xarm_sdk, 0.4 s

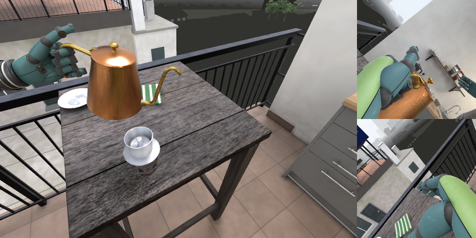R 439 -116 458, 19 94 -30, 98 -21 -5, 96, tips 15 -12 123, 21 106 124, 4 106 125, -13 107 122, -28 104 102. L 380 334 312, -8 -99 11, -99 7 -9, 0, tips 54 -100 78, 24 -48 58, 6 -43 53, -12 -39 48, -28 -44 70. Camera 129 27 456, 69 23 -69, 32 -95 0
right.set_servo_cartesian([438.8, -115.7, 457.5, -170.2, -72.5, 68.3])
right.set_gripper_position(850)
right.move_thumb(14.9, -12.0, 123.1)
right.move_index(21.1, 105.6, 124.2)
right.move_middle(3.9, 106.3, 125.3)
right.move_ring(-12.6, 106.7, 121.6)
right.move_little(-28.2, 104.3, 102.2)
left.set_servo_cartesian([380.1, 334.5, 311.7, -40.6, -81.9, 126.5])
left.set_gripper_position(0)
left.move_thumb(54.3, -99.9, 77.8)
left.move_index(23.6, -47.5, 58.3)
left.move_middle(5.7, -43.2, 52.5)
left.move_ring(-12.1, -39.4, 48.3)
left.move_little(-28.3, -44.4, 69.7)

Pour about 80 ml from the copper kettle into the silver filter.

right.set_servo_cartesian([438.4, -115.8, 457.6, -170.3, -72.5, 68.3])
left.set_servo_cartesian([319.7, 393.4, 276.9, -39.4, -79.8, 125.4])
left.move_thumb(54.9, -100.0, 77.7)
left.move_index(23.6, -48.8, 55.8)
left.move_middle(5.3, -45.5, 53.2)
left.move_ring(-12.1, -40.4, 46.6)
left.move_little(-28.4, -43.7, 68.1)
